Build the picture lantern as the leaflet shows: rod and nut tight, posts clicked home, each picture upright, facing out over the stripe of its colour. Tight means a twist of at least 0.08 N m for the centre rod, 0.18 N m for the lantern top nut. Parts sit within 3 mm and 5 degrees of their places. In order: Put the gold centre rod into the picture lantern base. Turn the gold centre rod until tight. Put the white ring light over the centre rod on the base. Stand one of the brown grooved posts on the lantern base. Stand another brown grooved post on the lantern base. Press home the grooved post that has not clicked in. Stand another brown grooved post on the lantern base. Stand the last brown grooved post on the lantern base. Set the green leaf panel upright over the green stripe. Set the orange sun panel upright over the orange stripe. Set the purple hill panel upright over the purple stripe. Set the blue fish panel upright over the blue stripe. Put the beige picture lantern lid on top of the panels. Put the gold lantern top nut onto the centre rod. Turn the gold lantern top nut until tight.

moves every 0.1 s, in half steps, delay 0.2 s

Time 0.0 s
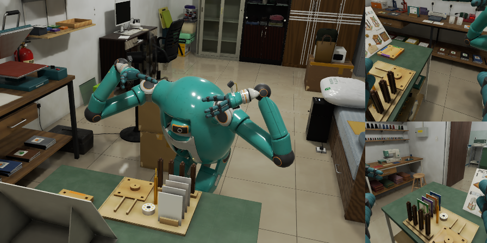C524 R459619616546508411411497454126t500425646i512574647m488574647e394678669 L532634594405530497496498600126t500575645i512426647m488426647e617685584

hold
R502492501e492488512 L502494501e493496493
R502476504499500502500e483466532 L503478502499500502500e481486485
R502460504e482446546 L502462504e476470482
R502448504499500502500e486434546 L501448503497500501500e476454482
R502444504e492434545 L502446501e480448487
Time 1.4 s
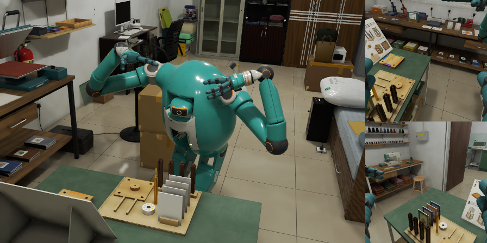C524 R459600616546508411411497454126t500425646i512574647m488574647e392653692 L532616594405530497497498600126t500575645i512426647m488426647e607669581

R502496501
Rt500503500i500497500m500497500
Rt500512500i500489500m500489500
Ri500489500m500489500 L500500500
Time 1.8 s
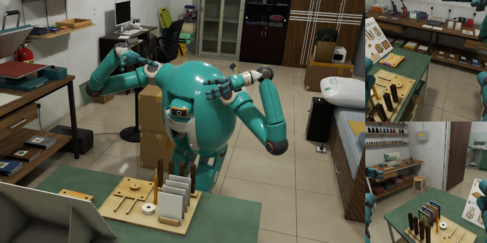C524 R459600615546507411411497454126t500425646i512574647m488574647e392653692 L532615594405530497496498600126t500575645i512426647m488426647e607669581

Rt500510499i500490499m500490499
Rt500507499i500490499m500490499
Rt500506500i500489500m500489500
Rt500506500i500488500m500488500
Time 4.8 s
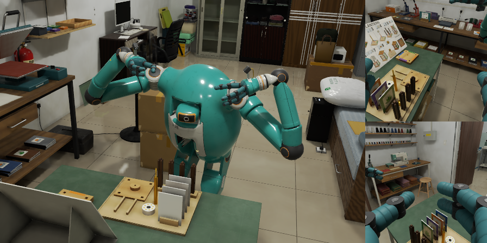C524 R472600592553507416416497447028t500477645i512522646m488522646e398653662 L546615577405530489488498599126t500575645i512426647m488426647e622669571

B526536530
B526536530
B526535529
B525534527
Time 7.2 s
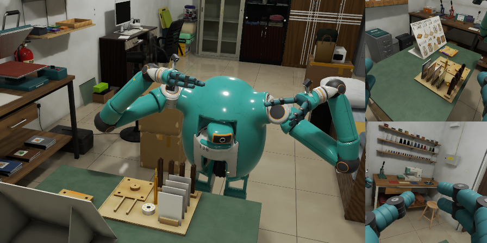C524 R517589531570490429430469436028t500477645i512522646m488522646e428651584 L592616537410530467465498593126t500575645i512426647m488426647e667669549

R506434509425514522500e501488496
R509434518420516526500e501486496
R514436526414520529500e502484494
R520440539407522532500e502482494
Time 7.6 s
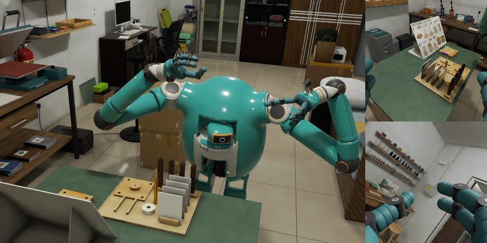C524 R518574532568466435434433467028t500477645i512522646m488522646e428647583 L592615537410530467465498593126t500575645i512426647m488426647e667669549

R526454548402526536500
R531466554396528537500
R540482563391528538500
R545502566391528538500
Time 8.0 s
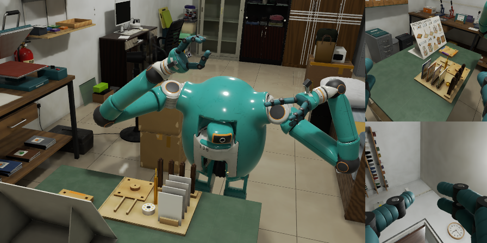C524 R522561540570444456454417532028t500477645i512522646m488522646e428643582 L592616537410530467465498593126t500575645i512426647m488426647e667669549

R548524568385528539500
R552548566382526540500
R551570558381520541500e501474498
R547590545380516543500e499470502
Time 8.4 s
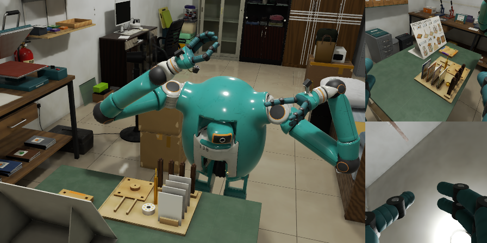C524 R532561556582444490487466593028t500477645i512522646m488522646e428639581 L592615537410530467465498593126t500575645i512426647m488426647e667669549

R540608534380510543500e500472500
R530626520383502542500e501474498
R514636504386496545500
R496642488393490549500
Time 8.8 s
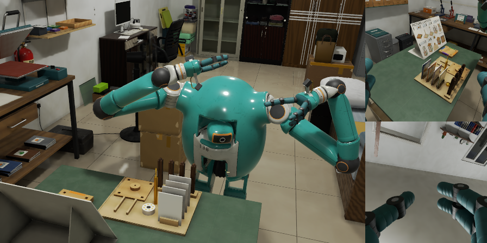C524 R543581567596477518496552585028t500477645i512522646m488522646e429634580 L592615537410530467465498593126t500575645i512426647m488426647e667669549

R479642474398484552500e500472500
R464636464407478553500e498470503
R447626457417472556500e502472501
R432612450426470557500e502474501
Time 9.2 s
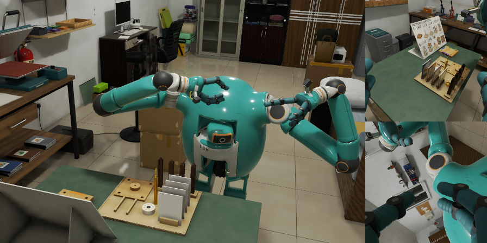C524 R542614565592530523465592520028t500477645i512522646m488522646e429630580 L592615537411530467465498593126t500575645i512426647m488426647e667669549

R420598447435468558500
R413582447445468557500
R409566452455468557500
R409552456466470554500
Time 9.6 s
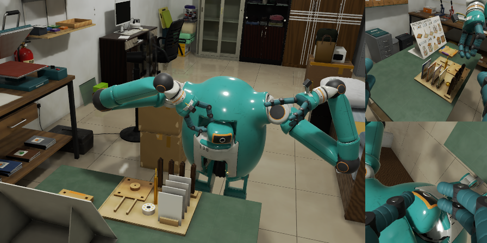C524 R527640554565575511434564460028t500477645i512522646m488522646e429626581 L592616537410530467465498593126t500575645i512426647m488426647e667669549

R411538460473474552500
R417526466479476546500
R427516473485480541500
R435510479490484537500
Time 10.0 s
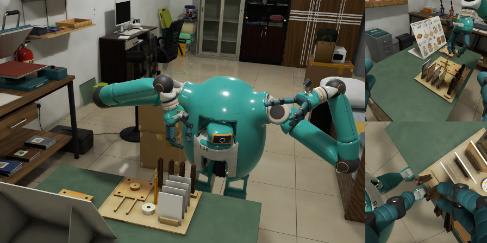C524 R506653544529596498429520432028t500477645i512522646m488522646e429622581 L592615537410530467465498593126t500575645i512426647m488426647e667669549

R446506483492486531500
R457502488495490526500
R467500492497492519500
R480498494498494511500
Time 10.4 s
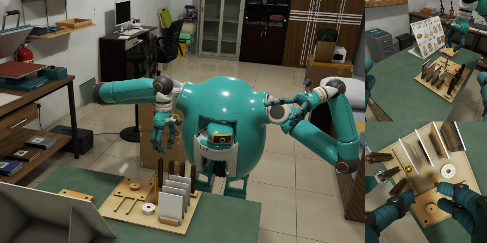C524 R490656539503600492438496422028t500477645i512522646m488522646e429620582 L592615537410530467465498593126t500575645i512426647m488426647e667669549

R492500497499498504500
R498500499
hold
hold
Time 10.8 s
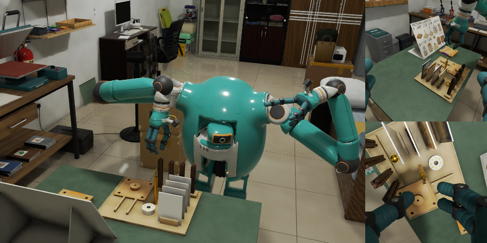C524 R485655537494599491442489420028t500477645i512522646m488522646e429619582 L592615537410530467465498593126t500575645i512426647m488426647e667669549

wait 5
R501516498
R501536498e497502505
R498556499502500501500e493510507
R497566498e492526504
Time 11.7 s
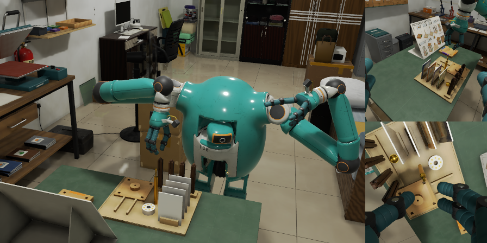C524 R485657537493599491442489420028t500477645i512522646m488522646e429619582 L592615537410530467465498593126t500575645i512426647m488426647e667669549

R498566499e494532501
R500558500e497528501
R500552500
R500548500
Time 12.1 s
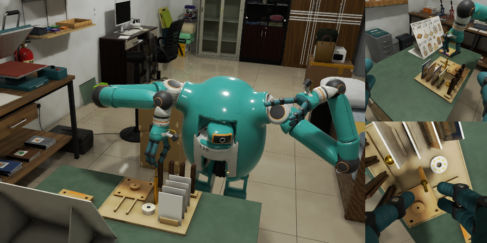C524 R485670537493599492442489420028t500477645i512522646m488522646e428624583 L592615537410530467465498593126t500575645i512426647m488426647e667669549

R500548500
R500546500t500504500i500496500m500496500
R500538500t500505500i500495500m500495500
R500528500t500505500
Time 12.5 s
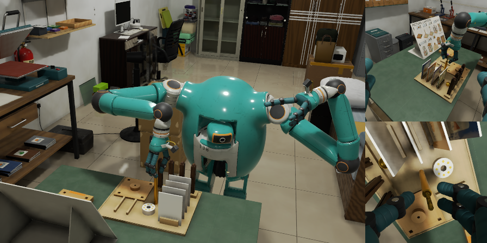C524 R485681537493599492442489420028t500477645i512522646m488522646e427629583 L592615537410530467465498593126t500575645i512426647m488426647e667669549

R500514500t500501500i500499500m500499500
Rt500504499i500497499m500497499
Rt500502500i500498500m500498500
Rt500503499
